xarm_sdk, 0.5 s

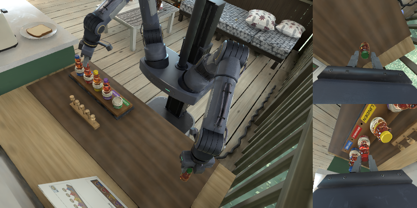R 495 -265 953, 20 -24 -95, 75 66 0, 21. L 534 442 881, 0 0 -100, -72 70 0, 38. Base. Camera 888 457 1577, -55 -35 -75, -66 74 13
right.set_servo_cartesian([494.9, -265.1, 952.7, -179.8, 18.0, 131.2])
right.set_gripper_position(164)
left.set_servo_cartesian([533.6, 441.6, 880.6, 179.8, -0.1, -134.3])
left.set_gripper_position(291)
base.move(0.0, 0.0, 0.0)

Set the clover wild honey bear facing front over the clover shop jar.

right.set_servo_cartesian([495.1, -265.5, 951.3, -179.9, 18.0, 131.2])
right.set_gripper_position(264)
left.set_servo_cartesian([534.0, 441.2, 880.2, 179.7, -0.2, -134.3])
left.set_gripper_position(113)
